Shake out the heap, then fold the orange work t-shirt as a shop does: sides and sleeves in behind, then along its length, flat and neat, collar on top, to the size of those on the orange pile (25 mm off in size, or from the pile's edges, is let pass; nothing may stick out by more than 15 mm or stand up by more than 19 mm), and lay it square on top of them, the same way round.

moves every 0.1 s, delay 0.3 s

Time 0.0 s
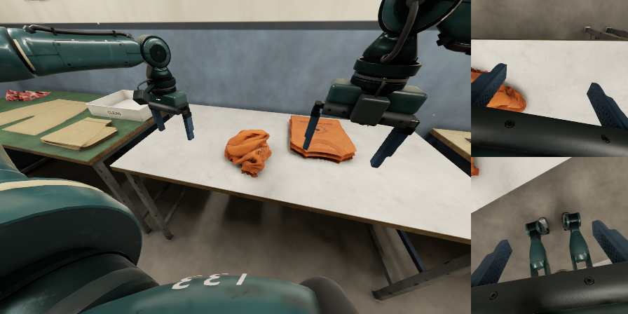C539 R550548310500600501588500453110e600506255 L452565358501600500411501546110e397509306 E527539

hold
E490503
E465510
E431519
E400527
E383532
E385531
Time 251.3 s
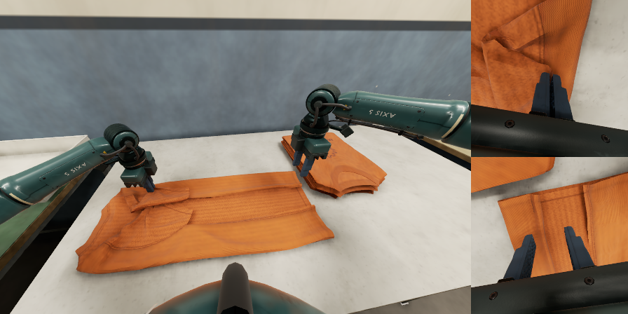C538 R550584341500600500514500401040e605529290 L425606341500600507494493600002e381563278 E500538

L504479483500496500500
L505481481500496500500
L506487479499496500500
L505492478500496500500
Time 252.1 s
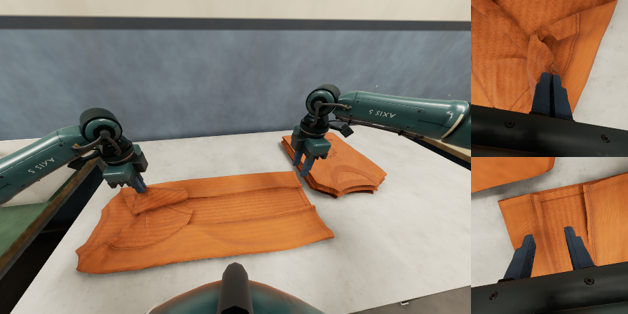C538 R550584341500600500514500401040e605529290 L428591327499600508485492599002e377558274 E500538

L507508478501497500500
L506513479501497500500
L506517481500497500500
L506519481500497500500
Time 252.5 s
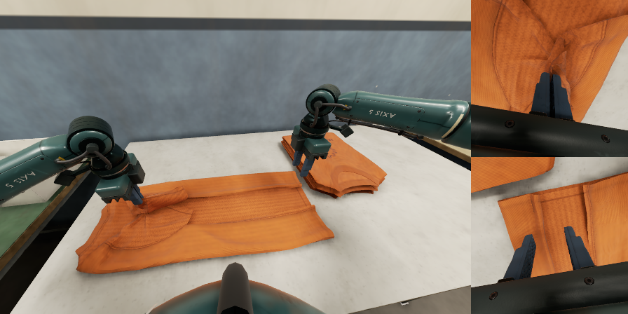C538 R550584341500600500514500401040e605529290 L431592316498600509480490598002e374558270 E500538

L505520483500497500500
L505520484500497500500
L504517488500497500500
L502513491e498499496
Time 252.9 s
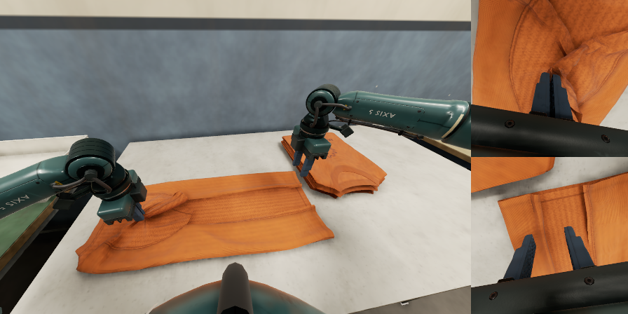C538 R550584341500600500514500401040e605529290 L434599308497599510476490597002e372559266 E500538

L501506496
hold
L501500500
hold
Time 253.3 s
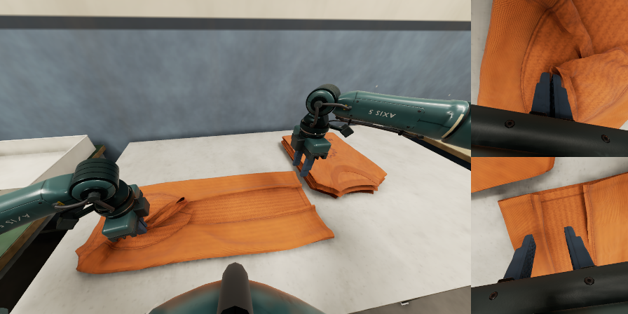C538 R550584341500600500514500401040e605529290 L435605304497599510473490596002e371560263 E500538

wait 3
L500501500500501500510
L500502499500502499513
L500502498500502499500
L501502497500502500505
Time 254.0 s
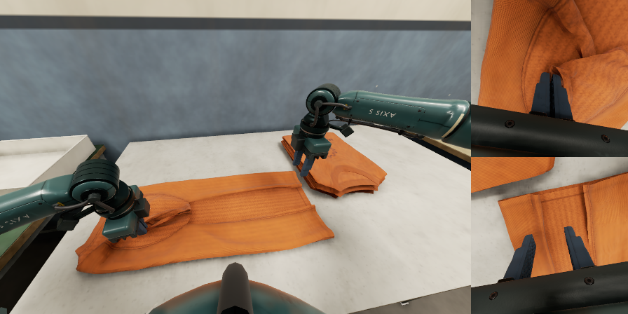C538 R550584341500600500514500401040e605529290 L435605304497599510473490596002e371560263 E500538

L502502495500502500500
L503502493500502500503
L503501492
L503501492500501500500
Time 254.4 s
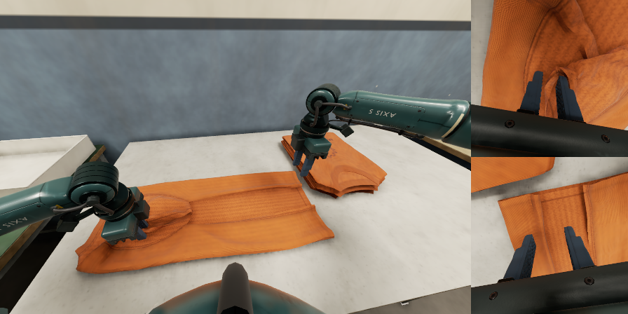C538 R550584341500600500514500401040e605529290 L435606303498599510476490597019e371559262 E500538

L503501492500502500500
L503501492500502500500
L503501492500502500500
L503500493500502500500
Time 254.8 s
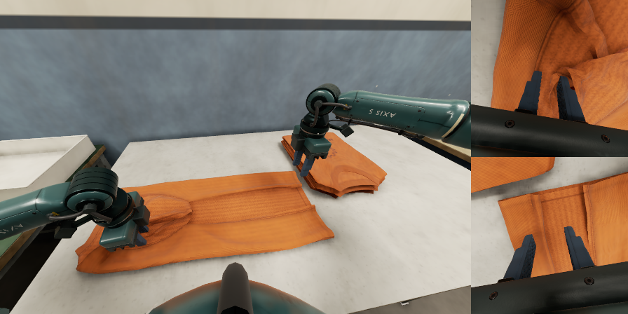C538 R550584341500600500514500401040e605529290 L437607300498599510478490597022e370560262 E500538

L502500495
L501500498
hold
hold
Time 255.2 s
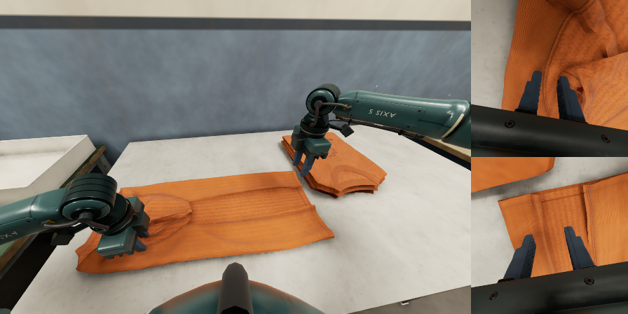C538 R550584341500600500514500401040e605529290 L438607297498599510481490598022e370560261 E500538

L500493500499502500506
L499485499497503500514
L497478499496504500500
L495475500496505499505
L492475503497504499500
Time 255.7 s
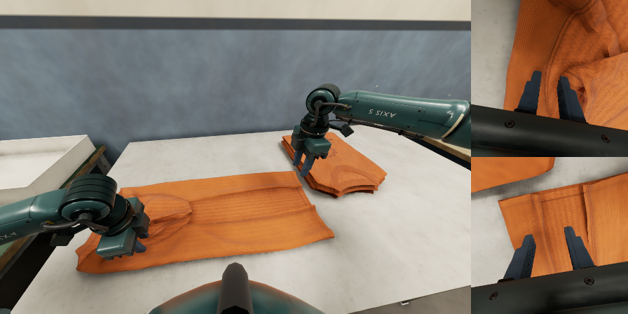C538 R550584341500600500514500401040e605529290 L438606296498600510482490598027e370560261 E500538

L488477506498503500506
L484479509498502500500
L479481512498502500505
L475483515499502500500
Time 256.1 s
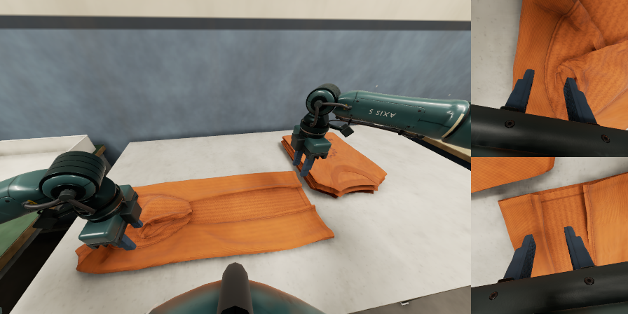C538 R550584341500600500514500401040e605529290 L436596296500600505488495599041e370556262 E500538

L472485517499502500505
L468487521499503500500
L466490523498503500503
L470494520
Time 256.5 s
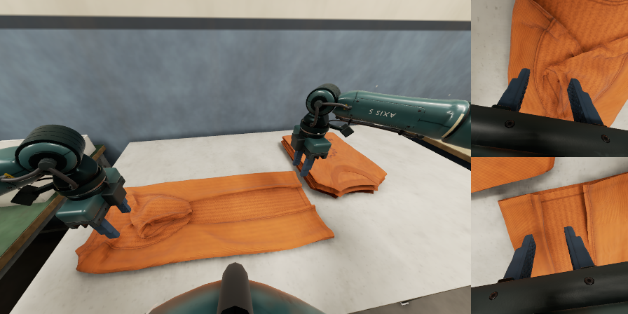C538 R550584341500600500514500401040e605529290 L428588301500600502491498600052e368552259 E500538

L477498515499501501500
L487500508
L496500503
hold
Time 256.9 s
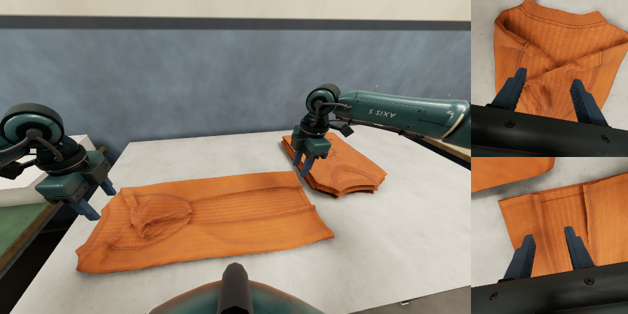C538 R550584341500600500514500401040e605529290 L415584310501600500494500600060e367549256 E500538

hold
L497502495500501500495
L493505489500502500485
L488507481501504500500
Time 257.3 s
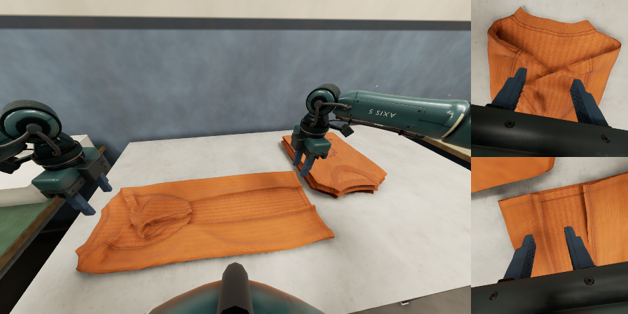C538 R550584341500600500514500401040e605529290 L412584312500600500495500600060e366549256 E500538

L485509475500505500485
L484510472500506500500
L485510474500506500493
L487508479500504500500
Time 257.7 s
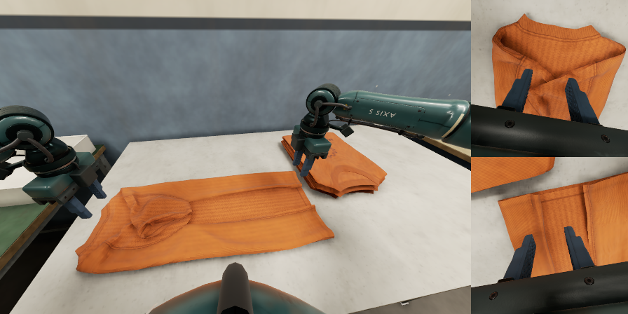C538 R550584341500600500514500401040e605529290 L409585308500600500498500600045e365547249 E500538

L490505484500503499500
L495503492
L498501497
hold
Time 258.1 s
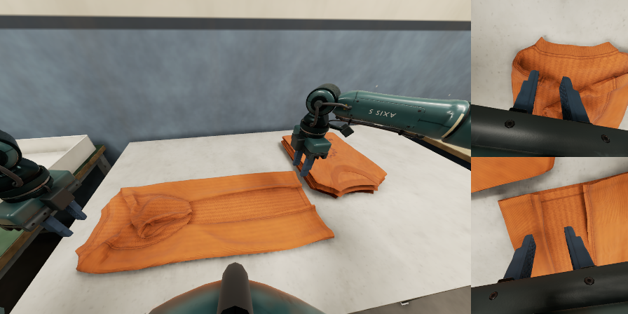C538 R550584341500600500514500401040e605529290 L403589298499600500506500600029e363537234 E500538

hold
L505505497500500500497
L509510493
L513518489500500501494
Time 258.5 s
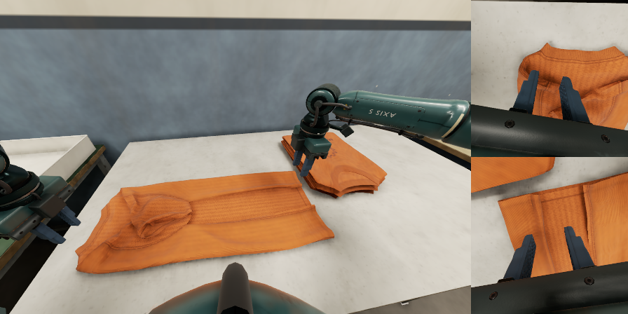C538 R550584341500600500514500401040e605529290 L401590295500600501507499600029e363535230 E500538

L515523488499500501492
L513528489499500500500
L510529492
L506525494
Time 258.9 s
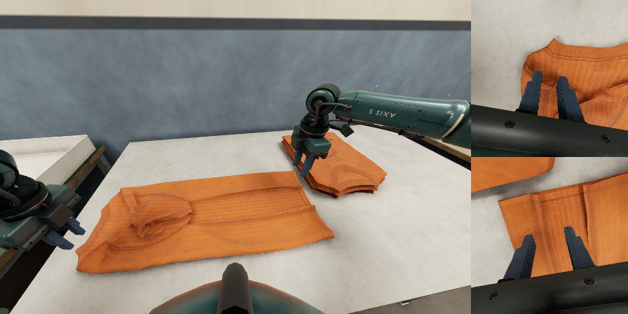C538 R550584341500600500514500401040e605529290 L405595292499600500507500600018e363535230 E500538

L504519497
L501510499
hold
hold
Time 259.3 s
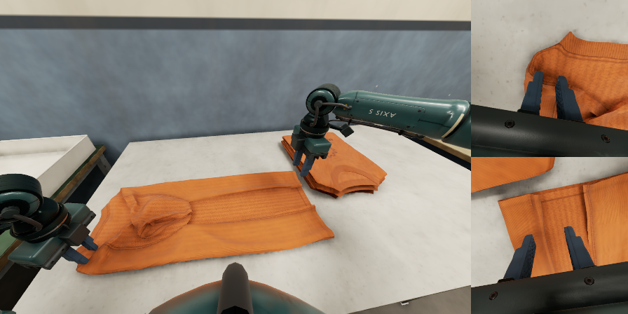C538 R550584341500600500514500401040e605529290 L409606289500600500507500600018e363536232 E500538

L500499500500500500497
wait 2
L500501500
L500502500
L500504500
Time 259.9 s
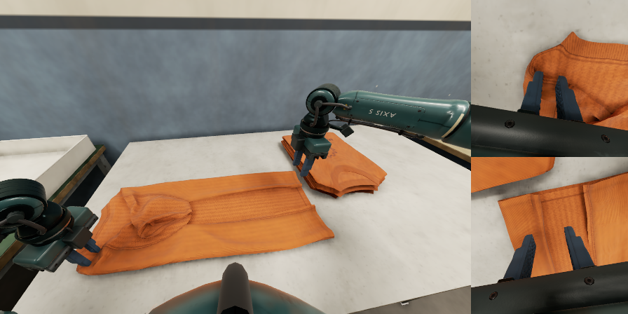C538 R550584341500600500514500401040e605529290 L409608289500600500507500600018e363536232 E500538

L500504500
L500504500
L500504500
L500504500500500500503
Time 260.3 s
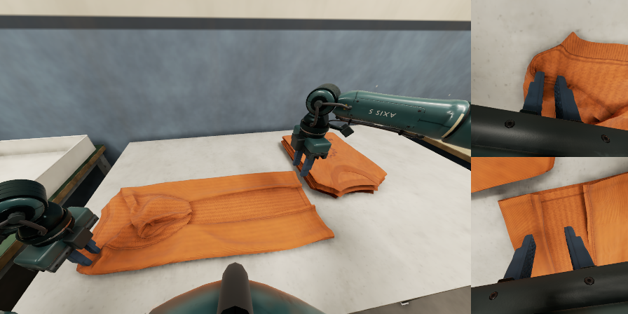C538 R550584341500600500514500401040e605529290 L409609289500600500507500600015e363537232 E500538

L500504500
L500504500
L500504500
L500504500
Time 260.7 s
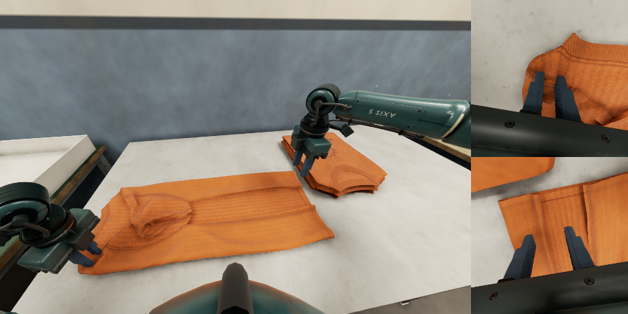C538 R550584341500600500514500401040e605529290 L409610289500600500507500600018e363537233 E500538

hold
hold
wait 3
L499494500
L498486501
